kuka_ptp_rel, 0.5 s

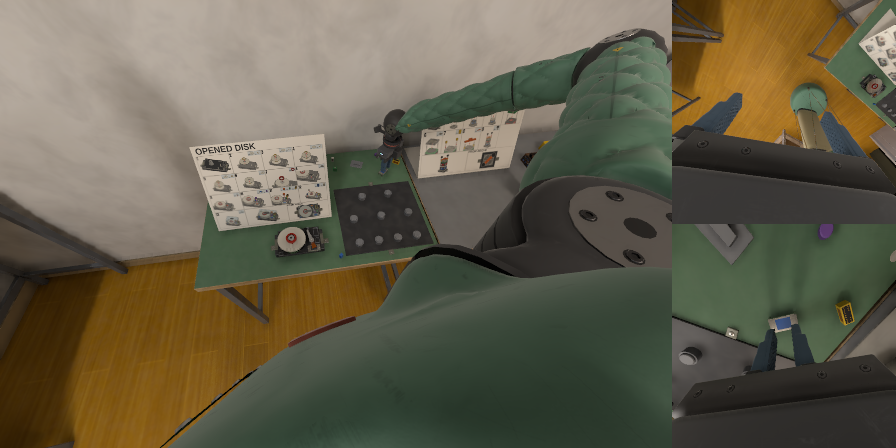R joints 85 73 -121 97 -97 54 11, 640 -603 36, 0 0 -100, 27 -96 0, 22. L joints 159 78 -133 118 113 -106 38, 548 498 643, 0 0 -100, 0 -100 0, 110. Torso joints 871. Base. Head -32 58. Camera 119 -37 771, 45 -28 -85, -52 -85 0

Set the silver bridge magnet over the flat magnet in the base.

R: PTP_REL {A1 -1.92, A2 -1.16, A3 -0.04, A4 -1.45, A5 -0.17, A6 -1.88, A7 0.10}
R: GRIP(53.7)
